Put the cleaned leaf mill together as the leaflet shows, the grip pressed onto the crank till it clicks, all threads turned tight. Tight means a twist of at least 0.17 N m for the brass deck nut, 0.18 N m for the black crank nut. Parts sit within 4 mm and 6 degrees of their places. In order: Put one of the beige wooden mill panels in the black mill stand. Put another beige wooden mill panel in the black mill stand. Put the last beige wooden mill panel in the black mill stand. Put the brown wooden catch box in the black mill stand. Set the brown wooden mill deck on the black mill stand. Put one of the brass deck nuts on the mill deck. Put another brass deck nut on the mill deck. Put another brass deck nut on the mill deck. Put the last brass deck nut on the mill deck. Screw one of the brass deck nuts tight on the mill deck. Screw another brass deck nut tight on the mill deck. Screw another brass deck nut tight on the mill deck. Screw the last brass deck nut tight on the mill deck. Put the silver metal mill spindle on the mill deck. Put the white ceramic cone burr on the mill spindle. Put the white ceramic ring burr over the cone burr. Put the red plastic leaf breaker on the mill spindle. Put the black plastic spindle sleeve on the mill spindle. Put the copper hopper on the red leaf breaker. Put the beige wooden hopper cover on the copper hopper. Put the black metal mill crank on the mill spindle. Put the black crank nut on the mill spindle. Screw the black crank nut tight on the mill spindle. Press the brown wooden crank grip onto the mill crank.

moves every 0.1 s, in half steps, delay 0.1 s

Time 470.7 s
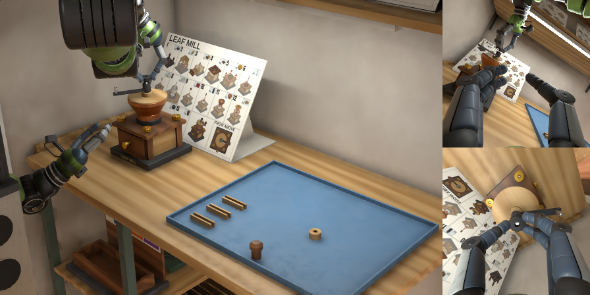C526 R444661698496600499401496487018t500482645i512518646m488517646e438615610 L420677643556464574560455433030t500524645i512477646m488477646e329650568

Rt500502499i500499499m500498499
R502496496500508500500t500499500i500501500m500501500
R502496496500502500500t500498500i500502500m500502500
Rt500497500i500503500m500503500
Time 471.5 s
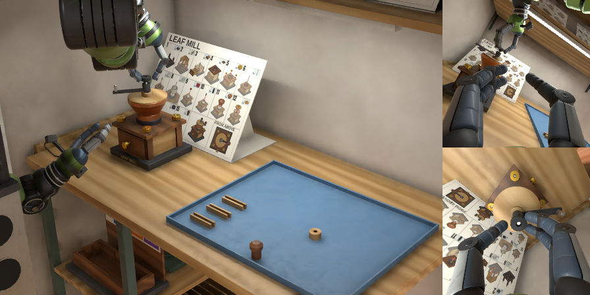C526 R444661698497600500400497494029t500477645i512524646m488522647e438613611 L420677643556464574560455433030t500524645i512477646m488477646e329650568

Ri500499500
hold
L504498498502500500500t500501500i500498500m500498500
R500498496500498500500 L523494508510498501500
L548488520524498504500
R502498498500496500500 L582474534545494508500
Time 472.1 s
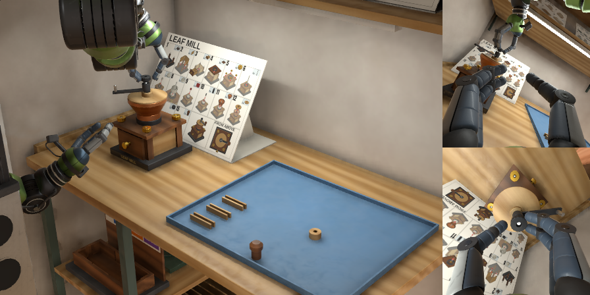C526 R444661697497600500400497494029t500477645i512523646m488522647e438614611 L424676645556459572560461431032t500525645i512475646m488476646e331652570

R502498498500490500500 L605460544563492510500
R500498498500466500500 L615444547579488511500
R498498498500436500500 L613434544591486509500
R498498498500410500500 L596428535597482509500
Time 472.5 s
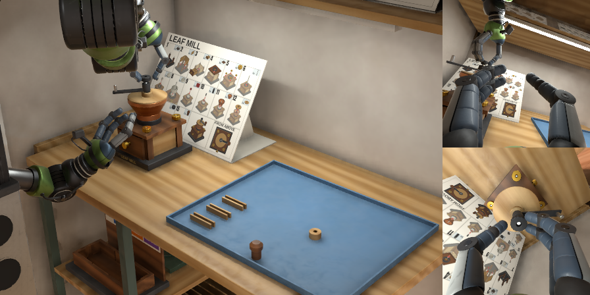C526 R444661698497600499402496480029t500477645i512522646m488522647e438617609 L439669651555438557566489425033t500525645i512475646m488475646e345660580

R498498496500394500500 L577428525601482509500
R498498496502388500500m500502500 L556436517603480510500
R498498498502386500500t500499500i500501500 L537442513605480510500
R498498498502384500500t500498501 L519456508606478512500
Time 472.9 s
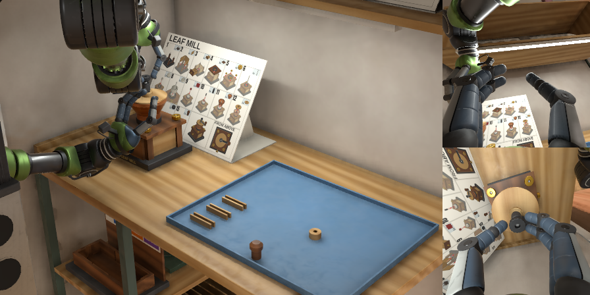C526 R444661698497600497429496429030t500476645i512523646m488524647e440626604 L449658654554419522573531439033t500525645i512475646m488475646e357665590

R498498500502390500500i500502501 L503466508606478512500
R500498498502420500500 L489480507604476514500
R500496498502452500500 L477490510604476518500
L467502513603476522500
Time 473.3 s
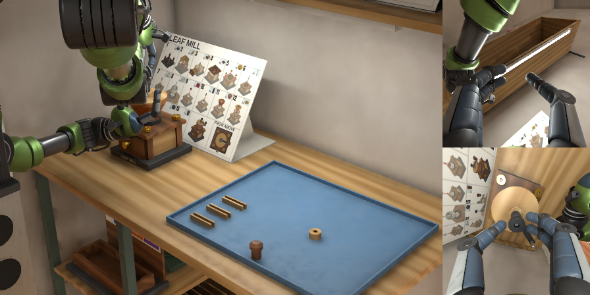C526 R443661698499600496470496405033t500475646i512524647m488524647e443631601 L449654655560422482574562476033t500525645i512475646m488475646e363666594

L458510518603476524500
L448518525601476529500
L441522534599476531500
L432524545598474535500
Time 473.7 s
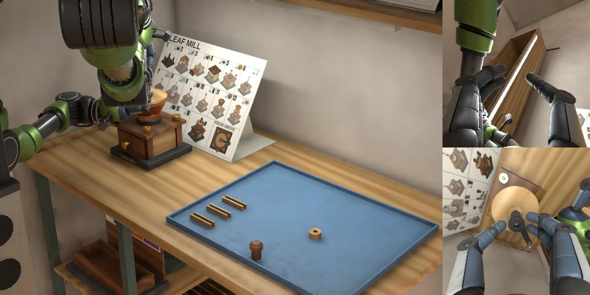C526 R443661698500600496474496404033t500475646i512525647m488524647e443631601 L442657658574450455564573523033t500525645i512475646m488475646e366666596

L425524553594474539500
L417522562593472543500
L412518571591470546500
L407512579591468550500
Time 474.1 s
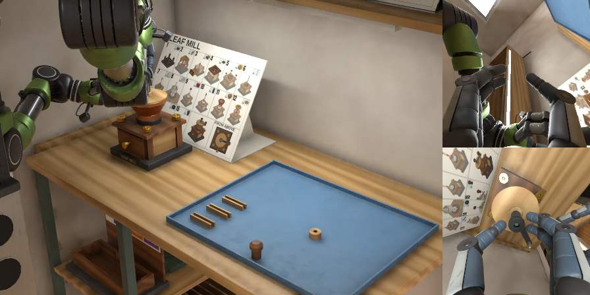C526 R443661698499600496474496404033t500475646i512525647m488524647e443631601 L430662667587492452542562566033t500525645i512475646m488475646e368666597

L404504587589468552500
L401492596587466554500
L405484601585466552500
L427484599577468549500
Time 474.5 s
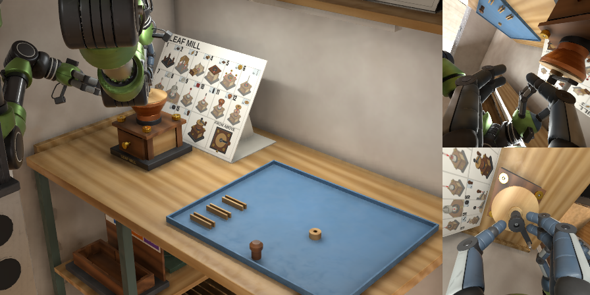C526 R443661698499600496474496404033t500475646i512525647m488524647e443631601 L415663682590536475514531594033t500525645i512475646m488475646e369666598

L456488591568472542500
L496504565549480530500
L526516538530488517500
L532518515
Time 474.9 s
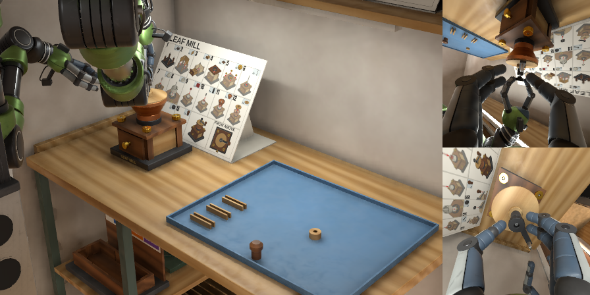C526 R443661698499600496474496404033t500475646i512525647m488524647e443631601 L411664695582557500499502600033t500525645i512475646m488475646e369666599

hold
hold
hold
L502498498
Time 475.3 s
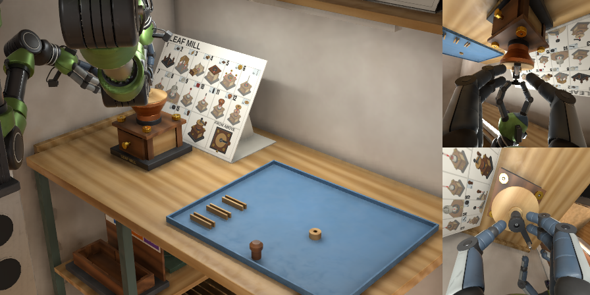C526 R443661698499600496474496404033t500475646i512525647m488524647e443631601 L413665696582557502498500600033t500525645i512475646m488475646e369666597

hold
hold
hold
L502498496
L501496494
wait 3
